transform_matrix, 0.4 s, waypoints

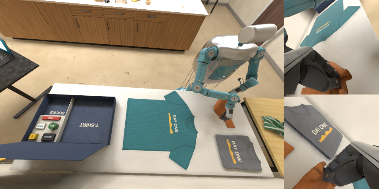R 537 -92 119, 0 0 -100, 99 -17 0, 0, tips 15 37 125, 21 50 126, 4 50 126. L 322 68 119, 0 0 -100, -38 93 0, 0, tips 15 -36 126, 21 -51 126, 5 -50 126. Base. Camera 755 -926 1049, -48 11 -87, 11 99 6
right matrix: 0.170 0.985 0.001 0.537 0.985 -0.170 0.001 -0.092 0.001 0.001 -1.000 0.119; gripper: 0.000; thumb: 0.015 0.037 0.125; index: 0.021 0.050 0.126; middle: 0.004 0.050 0.126
left matrix: -0.926 -0.378 0.002 0.322 -0.378 0.926 -0.003 0.068 -0.001 -0.004 -1.000 0.119; gripper: 0.000; thumb: 0.015 -0.036 0.126; index: 0.021 -0.051 0.126; middle: 0.005 -0.050 0.126
base: 0.000 0.000 0.000

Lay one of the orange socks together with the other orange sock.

right matrix: 0.156 0.988 -0.001 0.541 0.988 -0.156 0.001 -0.066 0.001 -0.001 -1.000 0.126; thumb: 0.019 0.068 0.112; index: 0.019 0.031 0.117; middle: 0.005 0.041 0.121
left matrix: -0.921 -0.390 0.001 0.325 -0.390 0.921 0.001 0.090 -0.001 0.000 -1.000 0.126; thumb: 0.018 -0.068 0.112; index: 0.019 -0.030 0.116; middle: 0.005 -0.040 0.121
